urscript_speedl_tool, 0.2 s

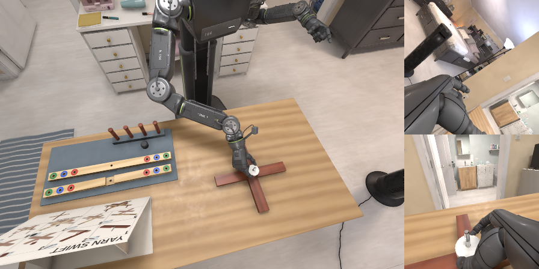R 207 705 232, 66 71 -23, -32 -1 -95, 25, tips 13 14 104, 12 65 105, 5 38 55, -8 35 49, -18 34 44. L 517 499 765, -36 -3 -93, -91 -19 36, 61, tips 13 11 103, 13 -89 104, 5 -37 62, -8 -34 56, -18 -33 50. Base. Camera 767, 1 88 48, 100 -1 0

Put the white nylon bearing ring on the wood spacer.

speedl(in_tool([-0.004, 0.001, 0.001, 0.00, 0.00, 0.00]), a=5) # right
rq_move(169) # right
set_thumb([-0.001, -0.009, 0.001]) # right
set_index([-0.001, 0.009, 0.001]) # right
set_middle([0.000, 0.000, 0.000]) # right
set_ring([0.000, 0.000, 0.000]) # right
set_little([0.000, 0.000, 0.000]) # right
speedl(in_tool([0.000, 0.000, 0.000, 0.00, 0.00, 0.00]), a=5) # left
rq_move(64) # left
set_thumb([0.000, 0.000, 0.000]) # left
set_index([0.000, 0.000, 0.000]) # left
set_middle([0.000, 0.000, 0.000]) # left
set_ring([0.000, 0.000, 0.000]) # left
set_little([0.000, 0.000, 0.000]) # left
set_base([0.000, 0.000, 0.00])
